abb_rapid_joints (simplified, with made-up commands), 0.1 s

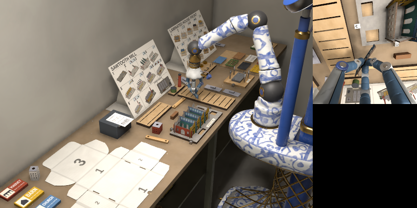R joints 44 27 57 112 -28 56 -26, 463 11 83, -1 -1 -100, 60 80 -2, 0, tips 0 -9 146, 5 5 146, -6 5 145. Torso joints 514. Base. Camera -367 1712 1180, 45 -72 -53, -85 -53 -1
MoveAbsJ [44.0,27.1,56.9,112.4,-28.1,56.4,-26.4], v10, fine, tool0;
g_MoveTo 0.0;
Set_thumb [0.0,-9.2,146.4];
Set_index [5.3,4.6,145.7];
Set_middle [-6.2,4.7,145.0];
Set_torso [513.8];
Set_base [0.0,0.0,0.0];

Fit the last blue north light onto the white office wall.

MoveAbsJ [45.9,24.9,61.9,115.7,-27.1,56.4,-32.8], v200, fine, tool0;
Set_thumb [0.0,3.3,139.9];
Set_index [-8.3,-4.8,136.1];
Set_middle [6.5,-3.5,136.4];
Set_torso [514.6];
Set_base [0.0,-0.1,0.0];
